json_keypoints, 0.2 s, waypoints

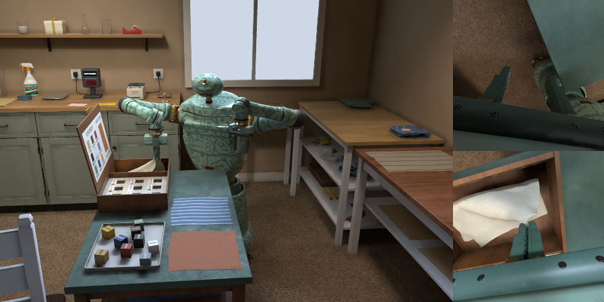R 532 -108 116, 1 1 -100, -49 87 1, 3. L 433 305 191, -1 0 -100, -17 -98 0, 56. Base. Camera 2140 1004 834, -86 -39 -33, -42 91 1
{"right": {"points": [530.9, -109.8, 236.0, 537.7, -117.8, 115.9, 526.5, -98.3, 116.1]}, "left": {"points": [433.6, 305.5, 310.8, 426.1, 267.8, 191.0, 439.3, 342.4, 190.7]}, "base": [0.0, 0.0, 0.000]}

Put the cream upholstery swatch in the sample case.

{"right": {"points": [511.3, -122.8, 244.4, 517.1, -130.5, 124.3, 506.5, -112.0, 124.5]}, "left": {"points": [433.5, 305.2, 310.9, 426.1, 267.6, 191.1, 439.2, 342.2, 190.8]}, "base": [0.0, 0.1, 0.000]}
